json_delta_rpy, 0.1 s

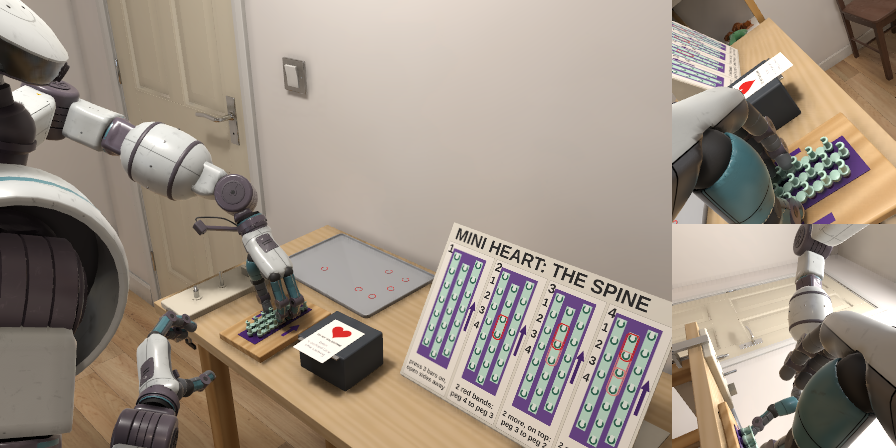R 340 121 85, 80 44 -42, -7 76 65, 72, tips 21 12 153, 30 104 155, 6 105 155. L 555 213 47, 0 -8 -100, -15 98 -8, 34, tips 21 -30 153, 30 -83 155, 7 -85 154. Camera 20 -893 832, 48 76 -44, 83 -55 -5

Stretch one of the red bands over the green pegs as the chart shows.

{"right": {"position": {"x": 5.3, "y": 4.0, "z": 3.6}, "rotation": {"roll": -3.9, "pitch": 0.0, "yaw": 0.9}}, "left": {"position": {"x": -0.1, "y": 0.2, "z": -0.3}, "grip": 0.16}}
